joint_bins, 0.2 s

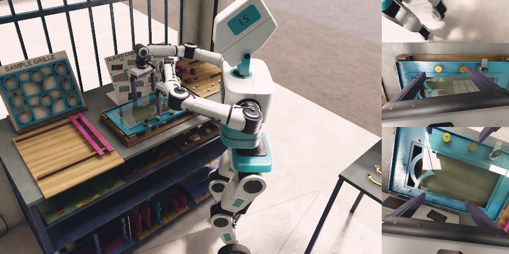R joints 85 39 -72 74 84 -103 -106, 551 -275 119, -3 2 -100, 65 76 0, 127. L joints 96 -13 -90 69 95 -90 42, 410 -151 115, 2 -2 -100, 65 76 -1, 127. Torso joints 369. Base. Camera 313 1314 1123, -2 -79 -61, -100 -1 4

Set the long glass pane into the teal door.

128 128 128 128 128 128 128 253 128 128 128 128 128 128 128 253 128 128 128 111
